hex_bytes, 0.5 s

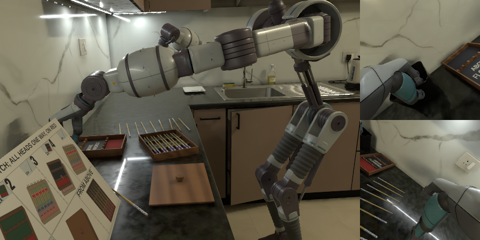R -164 218 1690, 0 100 0, -98 0 -18, 119, tips 21 -14 152, 30 130 154, 6 130 154. L -397 356 964, -10 100 1, 99 10 -9, 0, tips 21 -47 153, 34 -66 154, 9 -67 154. Base. Camera 1284, -1 28 96, 100 4 0

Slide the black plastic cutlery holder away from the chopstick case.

800800800800800800000800800800800800800800800800800800800800800800CA77FD8BE80B80273B80780274F808800800800
